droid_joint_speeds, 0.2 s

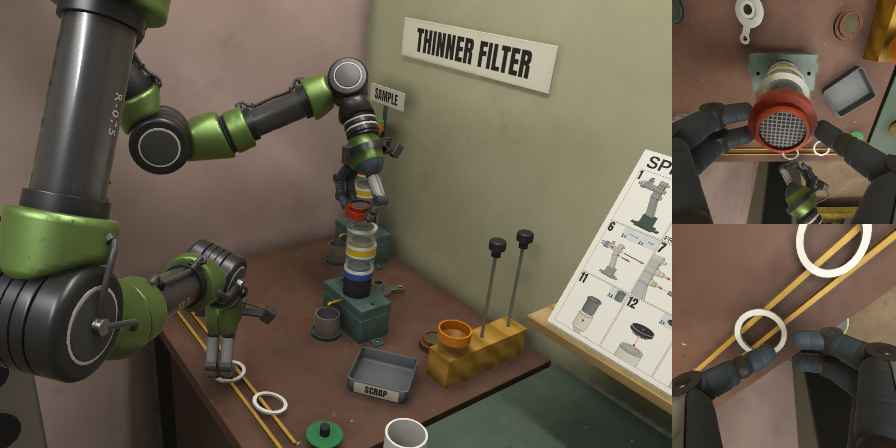R joints -41 -35 111 15 -37 157, 224 -75 41, 0 0 -100, -58 -82 0, 14, tips 0 -16 129, 12 15 130, -12 15 130. L joints -22 17 96 39 -98 118, 516 -30 246, -1 0 -100, -9 -100 0, 50, tips 0 34 132, 12 -34 134, -12 -33 133. Torso joints 774. Base. Camera -112 -847 695, 52 74 -42, 83 -56 5

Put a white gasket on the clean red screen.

[0.00, 0.00, 0.00, 0.00, 0.00, 0.00, 0.89, 0.000, 0.000, 0.000, 0.000, 0.000, 0.000, 0.000, 0.000, 0.000, 0.02, 0.02, -0.05, 0.03, 0.02, -0.02, 0.71, 0.000, 0.000, 0.000, 0.000, 0.000, 0.000, 0.000, 0.000, 0.000, 0.000, 0.000, 0.000, 0.00]
